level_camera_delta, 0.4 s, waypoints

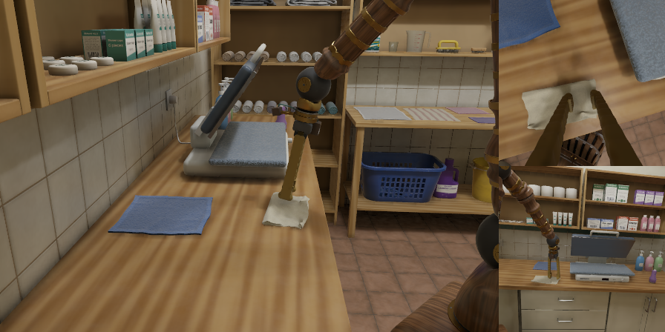R 118 475 1183, -18 98 4, 24 1 97, 46. Camera 1415, 0 32 95, 100 0 0

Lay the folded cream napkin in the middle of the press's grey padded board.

R500520499502500504500
